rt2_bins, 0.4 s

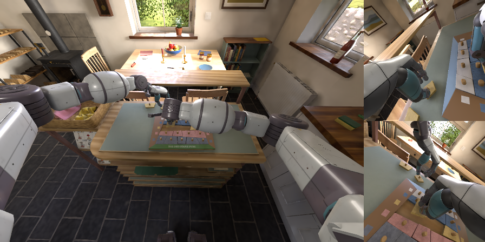R 644 72 86, 5 2 -100, 100 3 5, 0, tips 22 46 153, 34 62 155, 10 68 155. L 828 138 73, 3 -6 -100, -62 78 -7, 26, tips 21 -35 153, 33 -81 154, 9 -82 154. Base. Head 0 49. Camera 137 1 663, 66 0 -75, 0 -100 0

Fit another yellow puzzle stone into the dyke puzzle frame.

0 122 151 115 128 128 112 255 128 128 128 128 128 128 128 128 128 133 130 124 129 128 127 198 128 128 128 128 128 128 128 128 128 128 128 128 128 128
